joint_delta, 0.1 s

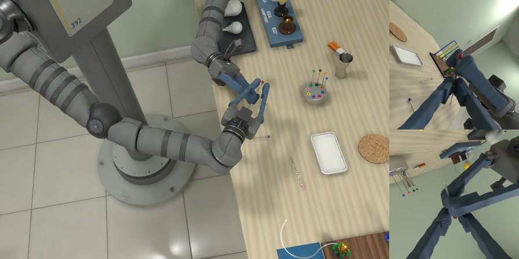R joints 58 -2 -49 36 -79 90 73, 599 176 173, -24 97 -5, -94 -22 25, 12. L joints 25 46 -62 117 -37 -56 -24, 591 149 140, 97 -23 3, -18 -68 71, 0. Camera 1006 -392 1129, -41 31 -86, 74 66 -12

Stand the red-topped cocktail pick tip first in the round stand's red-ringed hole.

R510518503514498508501500 L500499501501511488489500
